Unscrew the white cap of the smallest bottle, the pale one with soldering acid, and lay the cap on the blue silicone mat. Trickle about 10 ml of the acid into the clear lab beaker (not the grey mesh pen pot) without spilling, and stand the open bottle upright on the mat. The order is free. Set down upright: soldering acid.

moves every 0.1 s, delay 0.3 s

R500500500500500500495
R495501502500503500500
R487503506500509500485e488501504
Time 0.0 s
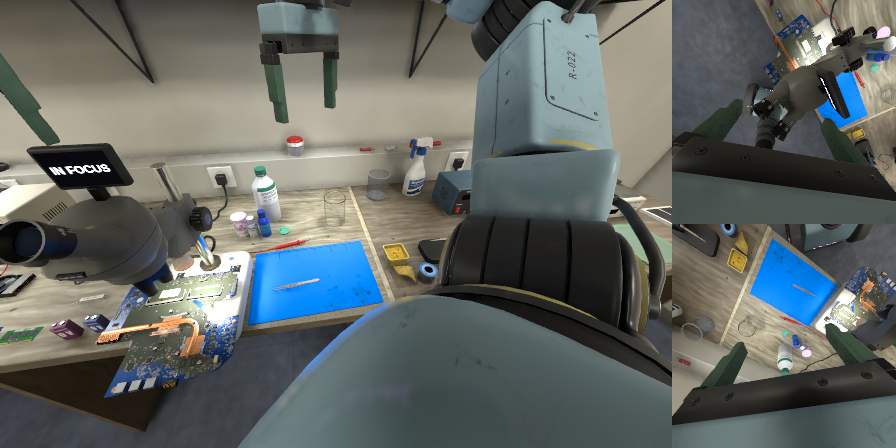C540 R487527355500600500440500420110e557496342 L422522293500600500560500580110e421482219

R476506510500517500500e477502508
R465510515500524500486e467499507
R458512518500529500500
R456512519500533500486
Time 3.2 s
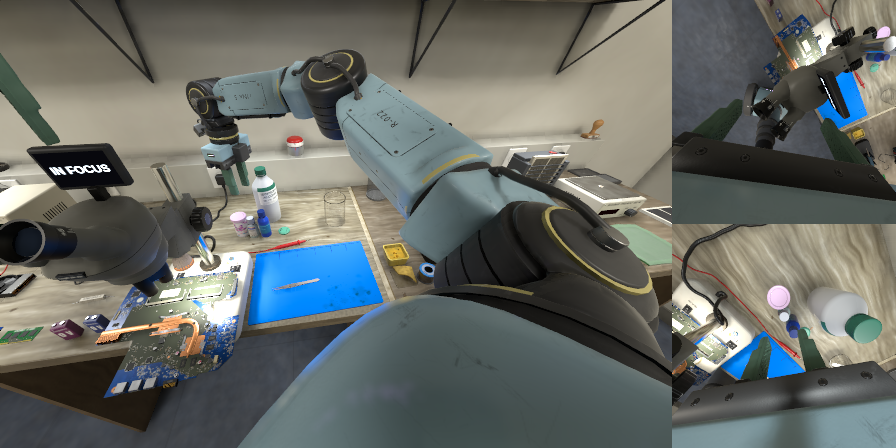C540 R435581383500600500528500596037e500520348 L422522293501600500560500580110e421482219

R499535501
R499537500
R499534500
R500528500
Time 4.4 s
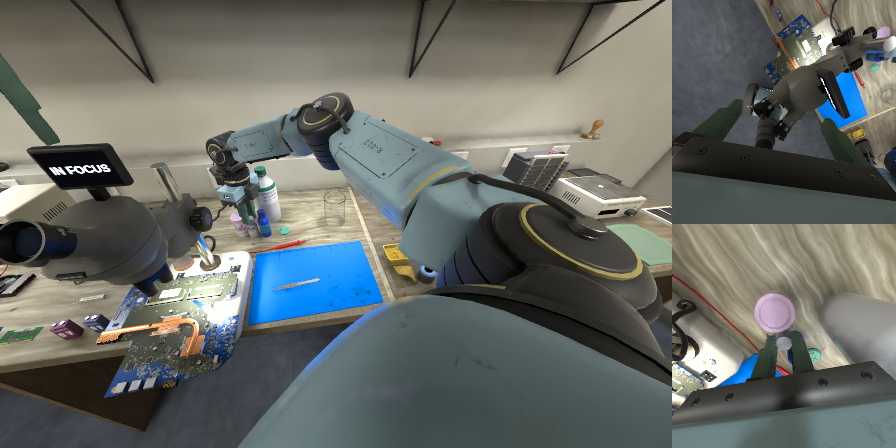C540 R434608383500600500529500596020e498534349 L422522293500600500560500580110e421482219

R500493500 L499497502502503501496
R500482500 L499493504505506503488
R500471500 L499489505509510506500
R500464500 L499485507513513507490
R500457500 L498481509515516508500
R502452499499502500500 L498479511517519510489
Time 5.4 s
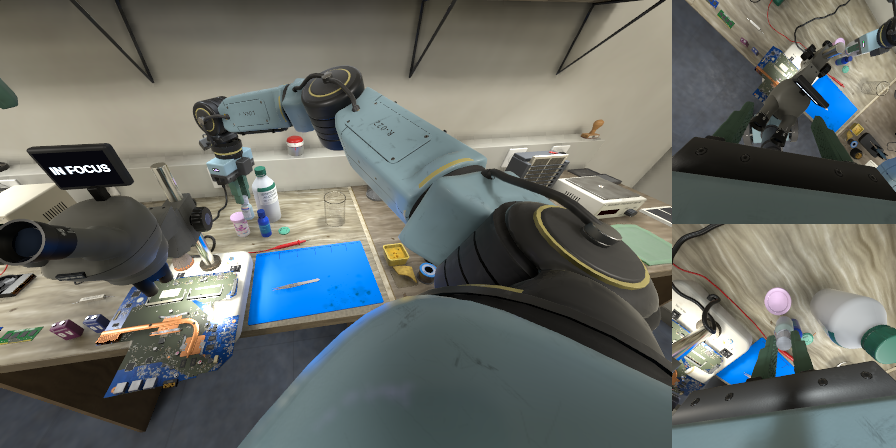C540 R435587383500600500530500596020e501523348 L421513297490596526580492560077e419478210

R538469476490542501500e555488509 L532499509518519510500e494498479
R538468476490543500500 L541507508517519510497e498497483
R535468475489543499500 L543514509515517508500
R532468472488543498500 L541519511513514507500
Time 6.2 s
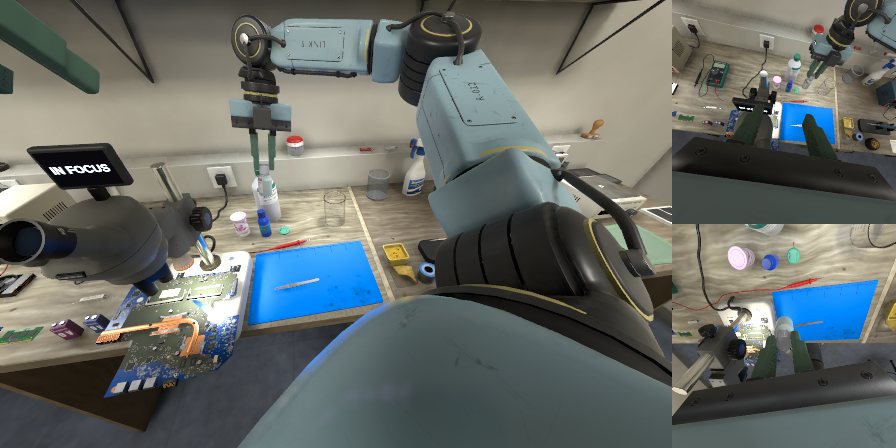C540 R461556365487597481597516518020e538509352 L442511306494567574600502507055e415476197

R518467461484540492500e525503495 L533526515510511506500e508503524
R517468463485539493500 L533526515510511506500
R514472467487534494500e519504496 L530523513509510505500
R511477473489527495500e514506498 L525518511508508504500
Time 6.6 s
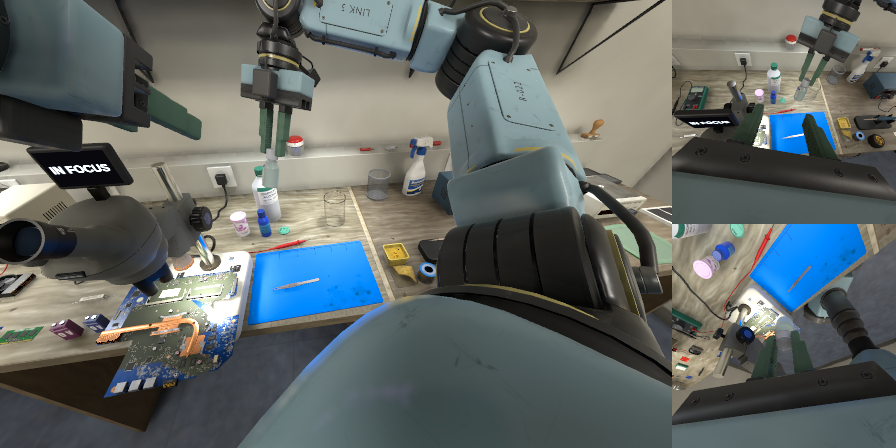C540 R471542350480594471589505456020e552508350 L457522312501555584599511491055e420474203

R508484482491519496500 L518513508506506503500
R505489488494513497500 L512509505504504502500
R502494494 L506503503
R501498498 L502501501
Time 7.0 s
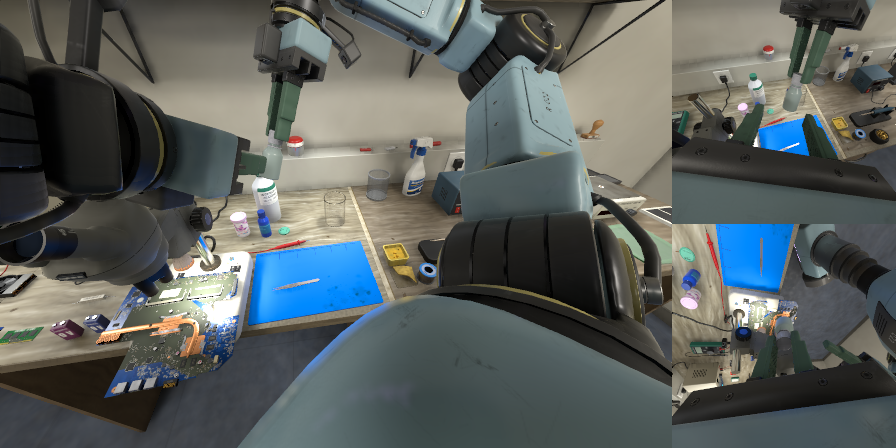C540 R477530336472590465557486419020e561510348 L470532318510544589596520479055e419481216

hold
hold
L501506505
L503512511
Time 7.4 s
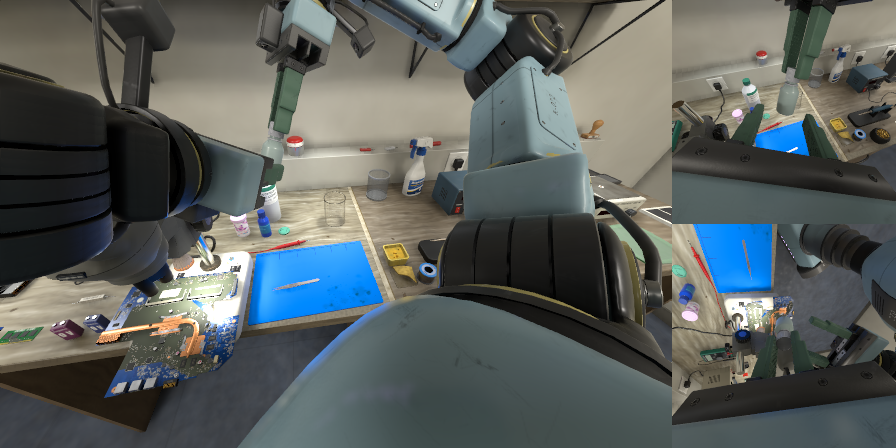C540 R479527332470588464547481414020e562510348 L473535319513541590595523477055e418485220

L504514516
L503511516
L503509515
L502507513500500500460
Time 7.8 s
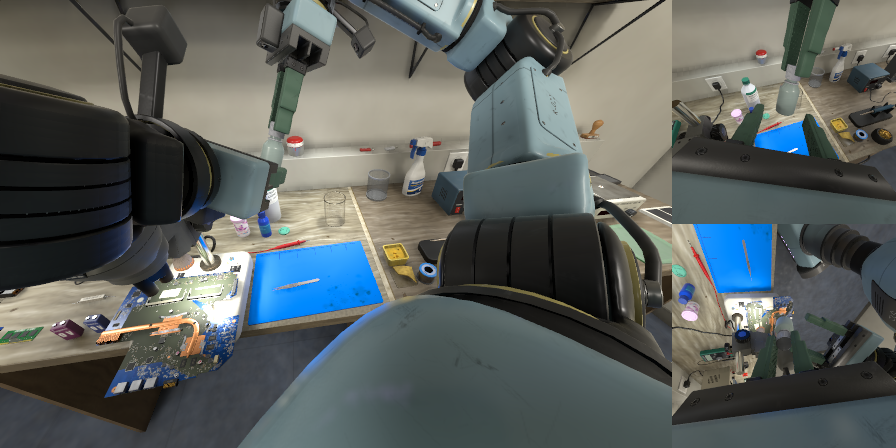C540 R479527332470588464547481414020e562510348 L474537321512541590595523477055e418487223

L501504508500500500460
L500501503500500500460
L500499500500500500461
hold
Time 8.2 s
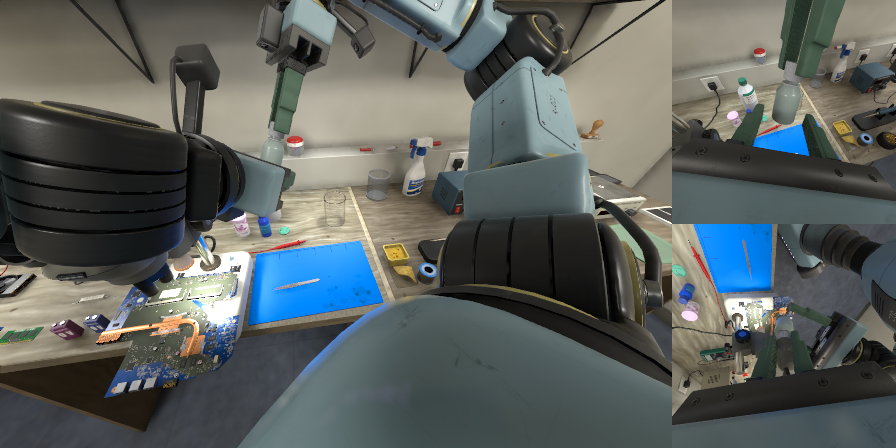C540 R479527332470588464547481414020e562510348 L475541328512541590595522477054e420491229

hold
L500500500
hold
hold
R499500500503491504500
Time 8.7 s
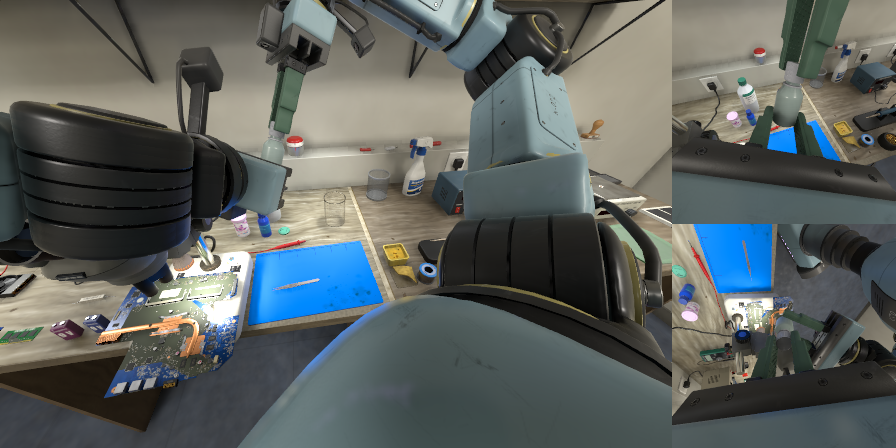C540 R479527332470588464547480414020e562510348 L475542328512542590595522477029e420491229

R500500500507480509500
R500500500511468514500
R500500500513459517500
R500500500515455519500
R499500500516454519500e499502501
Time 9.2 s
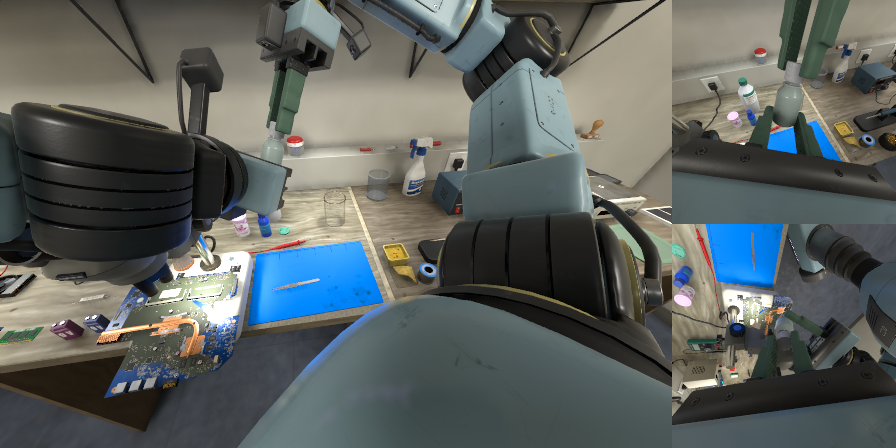C540 R479527332470588464564491424020e562511348 L475542328512541590595523477029e420491229

R500500500516454519500
R500500500515454519500
R500500500515454519500
R500500500515454519500
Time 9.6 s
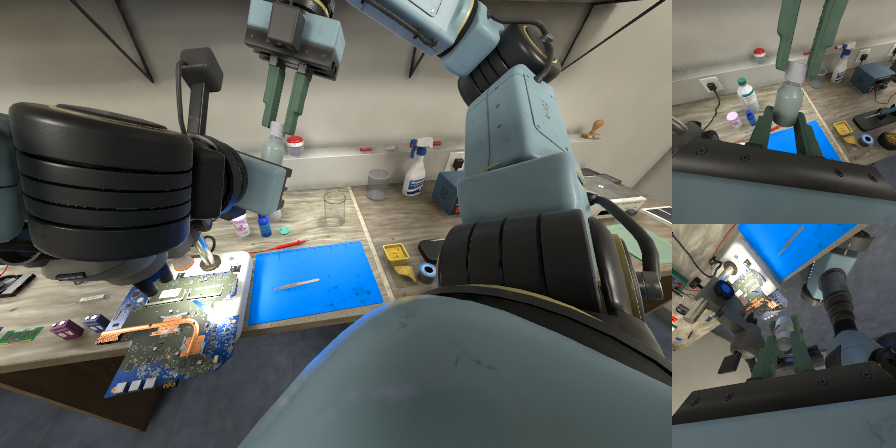C540 R479527333470588464595525481020e561513349 L475542328513541590595523476029e420491229

R500500500516454519500e499502501
R500500500516455519500
R501500500516454519500
R501500500516454519500
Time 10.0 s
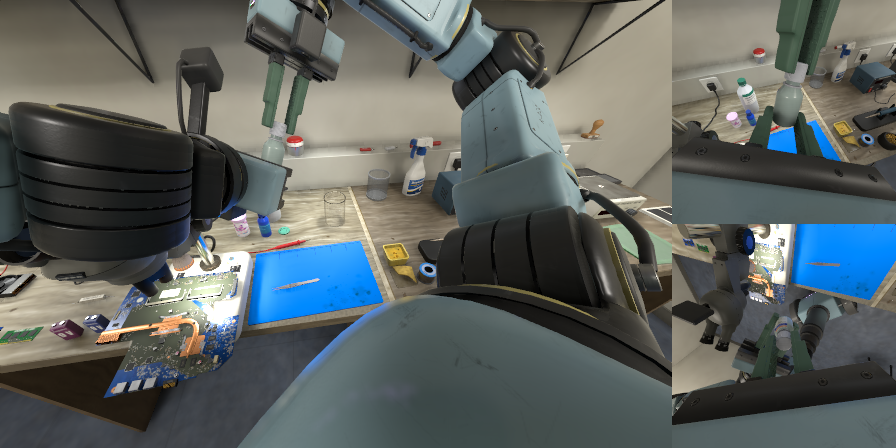C540 R479527333470588463573546550020e560515350 L475542328513541590594523476029e420491229

R500500501515455519500e499502501
R500500501515454519500
R500500500516454519500
R500500500516455519500
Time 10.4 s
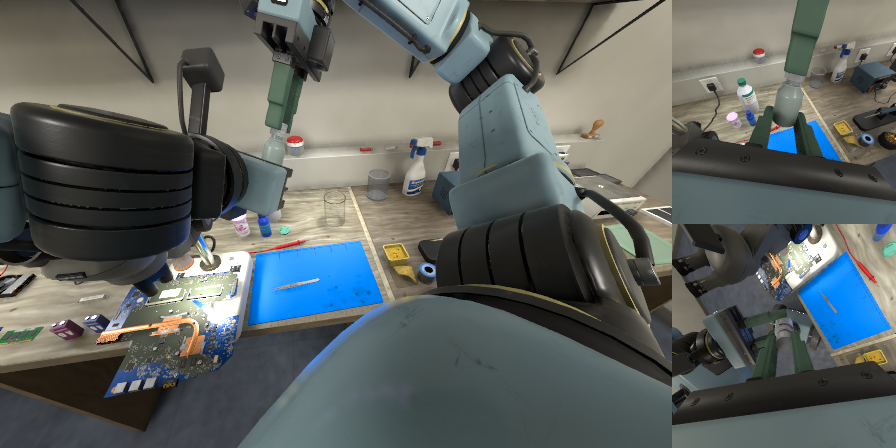C540 R479527332470588464510541591020e559516351 L476542328513541590594523476029e420491229

R501500501516455519500
R501500501516454519500e500501500
R500500501516454519500
R500499501516455519500
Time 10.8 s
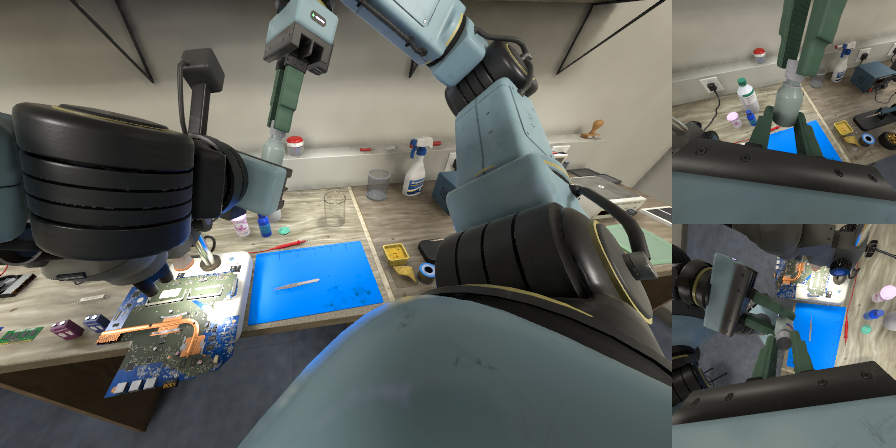C540 R479527332470588463441513580020e558517351 L475542329513542590594523476029e420491229

R500500501515455519500
R500500501515454520500
R500500501516454520500e501501500
R500500501516455519500
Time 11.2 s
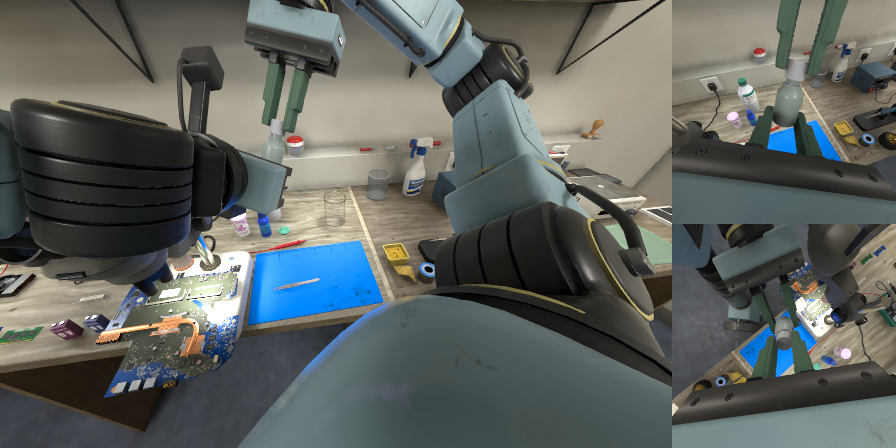C540 R479526333471588464405478524020e558518352 L475542329512542590594523476029e420491229

R500499500516455519500
R500500501515454520500
R500500500515454519500
R500499501514457517500
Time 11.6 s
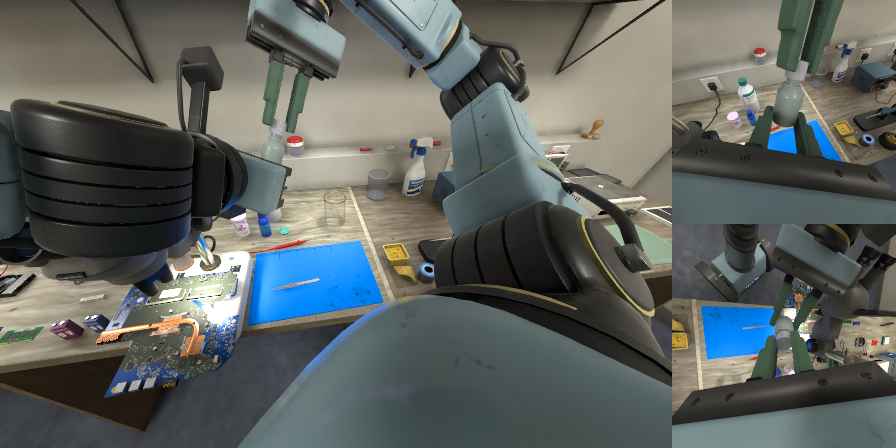C540 R479526333470588464423455455020e557519352 L475542329512542590595523477029e420491229

R501496501510473511500
R501495502
R502496502
Re501497499
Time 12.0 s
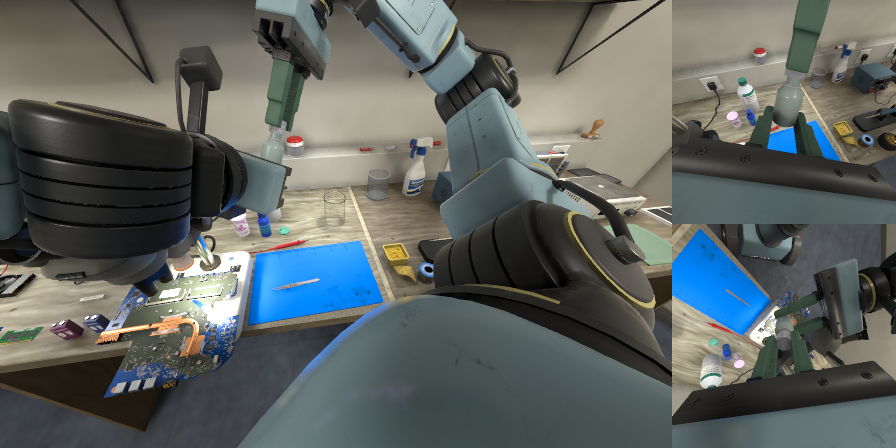C540 R479526333470588463479457412020e556521353 L475542329512542590595522477029e420491229

hold
hold
R502492503
R506486508500501500500
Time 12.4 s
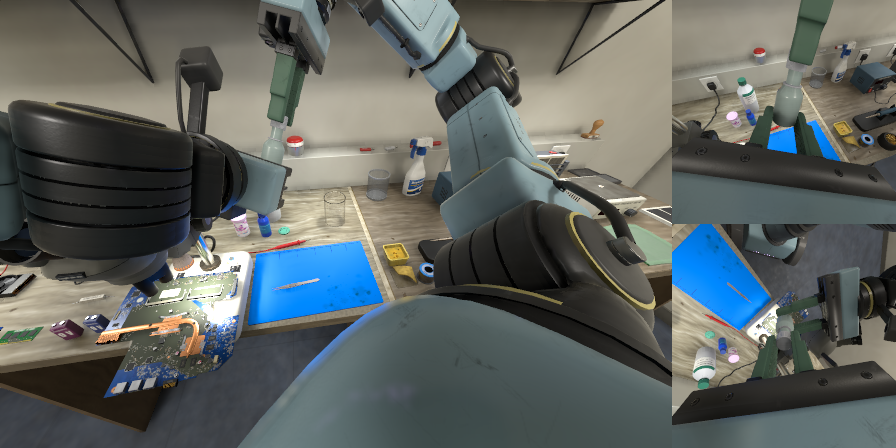C540 R480525334470588464482458411020e556521353 L475542328513542590595522477029e420491229

R510495516500508497500
R514512523500516495500
R517529529499524492500
R518540532499529491500
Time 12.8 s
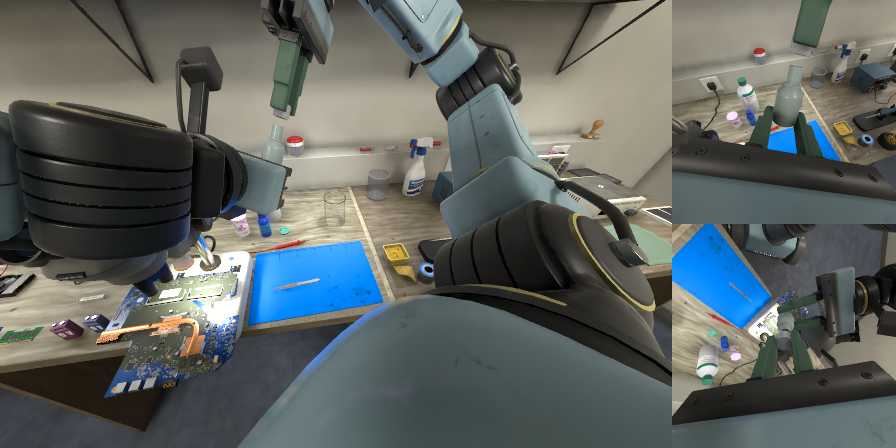C540 R481521336469588465480458411020e556520353 L475542328513542590595522476029e420491229

R516548528500532490500
R514553522500532490500
R511556515500532490500
R510558511500532490500
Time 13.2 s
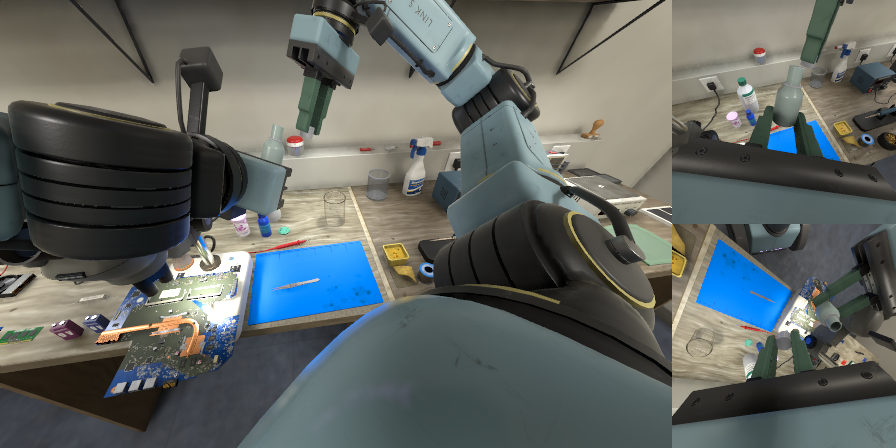C540 R488535348469592475445461426020e564526351 L475542328513542590595522476029e420491229

R510558509500531490500
R511558507500531490500
R512558505500532490500
R514558504499532491500
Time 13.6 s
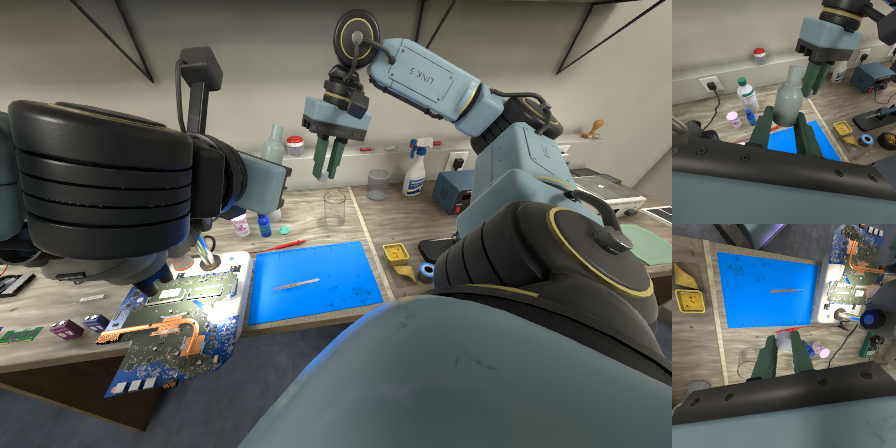C540 R493559355475596489412473462020e574534348 L475542328513542590595522476029e420491229

R516557503499532491500
R517556501500532490500
R517554500500530490500
R515551499500526492500
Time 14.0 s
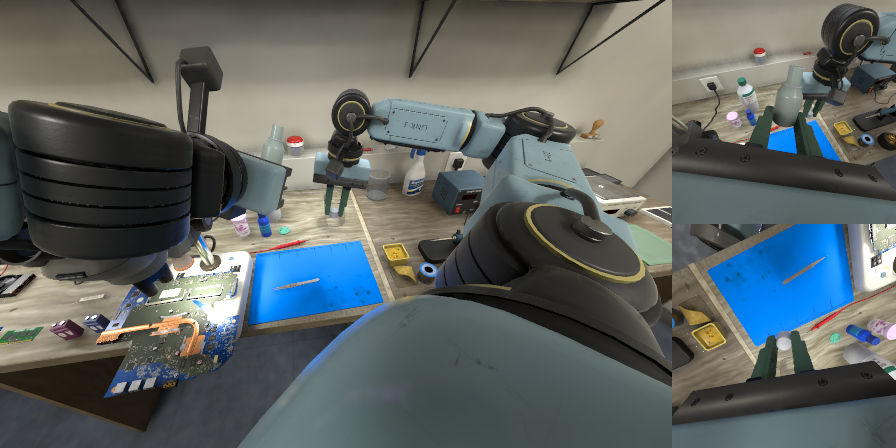C540 R499585357486599497401486507020e579538345 L475542328513542590595522477029e420491229

R510544499500518495500
R505537500500509498500
R501527500 L500500500
R500519500
